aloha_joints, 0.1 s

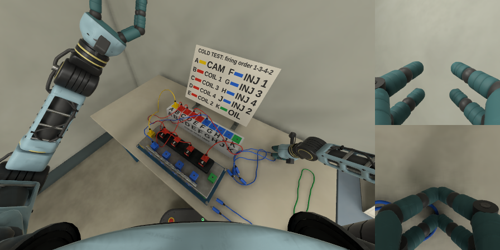R joints 80 91 -120 106 57 -38 143, 396 -488 841, 34 -12 -93, -33 -94 0, 0, tips 19 -4 129, 19 5 130, -19 5 130, -19 -4 130. L joints 41 46 -25 120 -6 7 92, 506 103 1422, 44 -67 60, 16 -60 -78, 30, tips 19 23 131, 19 -24 131, -19 -24 131, -19 23 131. Torso joints 766. Base. Head -2 52. Camera 128 -3 1459, 61 -2 -79, -4 -100 0
[0.718, 0.797, -0.436, 2.094, -0.097, 0.114, 1.607, 0.27, 0.019, 0.023, 0.131, 0.019, -0.024, 0.131, -0.019, -0.024, 0.131, -0.019, 0.023, 0.131, 1.403, 1.591, -2.086, 1.844, 0.988, -0.658, 2.501, 0.00, 0.019, -0.004, 0.129, 0.019, 0.005, 0.130, -0.019, 0.005, 0.130, -0.019, -0.004, 0.130, 0.766, 0.000, 0.000, 0.000, -0.036, 0.909]

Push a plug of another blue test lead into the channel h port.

[0.719, 0.797, -0.437, 2.094, -0.097, 0.113, 1.607, 0.27, 0.019, 0.023, 0.131, 0.019, -0.024, 0.131, -0.019, -0.023, 0.131, -0.019, 0.023, 0.131, 1.391, 1.620, -2.079, 1.781, 1.012, -0.613, 2.491, 0.00, 0.019, 0.022, 0.111, 0.019, -0.033, 0.098, -0.019, -0.033, 0.098, -0.019, 0.033, 0.098, 0.766, 0.000, 0.000, 0.000, -0.034, 0.909]
